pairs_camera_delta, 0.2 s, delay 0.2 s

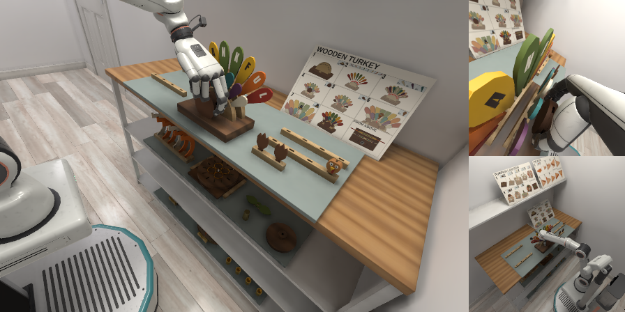R -89 -183 718, -6 71 70, 73 51 -45, 90, tips 21 10 176, 31 121 178, 6 121 178, -14 57 94, -31 56 85. Base. Camera 1297, 12 -75 -65

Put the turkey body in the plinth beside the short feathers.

position x=+0 y=+1 z=+1 rotation rx=+0.0 ry=+0.0 rz=-0.2 grip=-1 thumb thumb_x=+1 thumb_y=-1 thumb_z=+0 index index_x=+0 index_y=+1 index_z=+0 middle middle_x=+0 middle_y=+1 middle_z=+0 ring ring_x=+0 ring_y=+0 ring_z=+0 little little_x=+0 little_y=+0 little_z=+0 | base forward=+0 left=+0 turn_left=+0.0
